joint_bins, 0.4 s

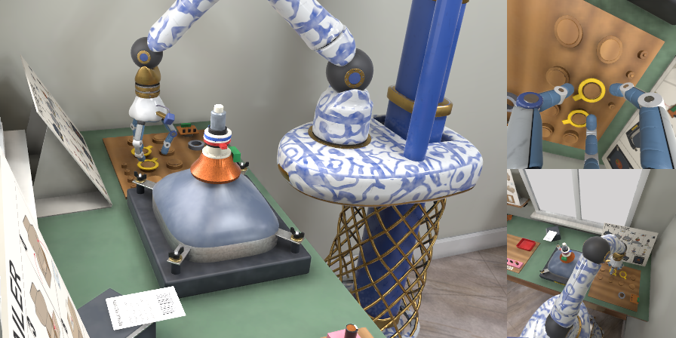R joints 18 40 -4 99 4 41 -15, 508 -171 56, -1 1 -100, 99 -16 -1, 61, tips 0 -38 147, 33 20 147, -33 19 147. Torso joints 495. Base. Camera 819 1152 711, -37 -81 -46, -92 38 8

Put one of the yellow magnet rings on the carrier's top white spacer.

131 136 129 128 130 120 127 110 128 128 128 128 128 128 128 128 128 128 128 128 128
